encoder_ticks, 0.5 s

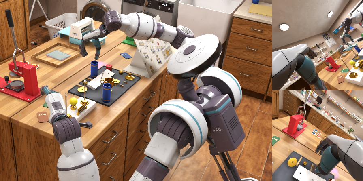R joints 138 41 -79 100 73 -82 50, 820 -107 201, 1 0 -100, 99 16 1, 53, tips 21 21 154, 33 95 155, 9 95 155. L joints 38 46 48 134 85 -66 -5, 565 430 222, 69 -31 -66, -60 27 -75, 119, tips 21 14 152, 30 -130 154, 6 -130 154. Torso joints 282. Base. Camera -403 1302 1081, 47 -73 -51, -81 -58 8
3613,2515,1144,3182,2879,1115,2614,53,21,21,154,33,95,155,9,95,155,2485,2568,2589,3568,3019,1292,1991,119,21,14,152,30,-130,154,6,-130,154,282,0,0,2048

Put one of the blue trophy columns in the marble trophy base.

3573,2578,1131,3132,2876,1180,2513,54,21,21,154,33,95,155,9,95,155,2484,2568,2590,3568,3019,1291,1989,119,21,13,152,30,-130,154,6,-130,154,283,0,0,2048
